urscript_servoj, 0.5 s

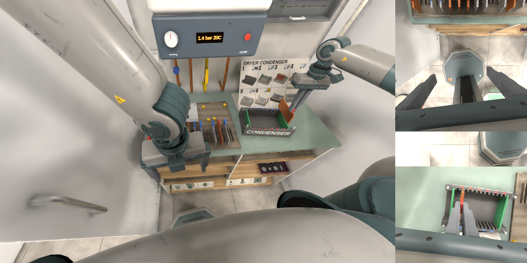R joints 84 79 -82 96 -88 97 34, 494 -585 181, -8 2 -100, 29 96 0, 6. L joints 147 -5 -122 142 -61 29 -68, 280 -2 233, 0 0 -100, 0 -100 0, 128. Torso joints 758. Camera 127 -20 635, 59 -13 -80, -22 -97 0
servoj([1.4724, 1.3860, -1.4310, 1.6806, -1.5400, 1.6844, 0.5878]) # right
rq_move(243) # right
servoj([2.5673, -0.0875, -2.1346, 2.4812, -1.0632, 0.5016, -1.1923]) # left
rq_move(0) # left
set_torso([0.758])

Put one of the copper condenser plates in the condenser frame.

servoj([1.4179, 1.3902, -1.4500, 1.6869, -1.5605, 1.6064, 0.5863]) # right
rq_move(255) # right
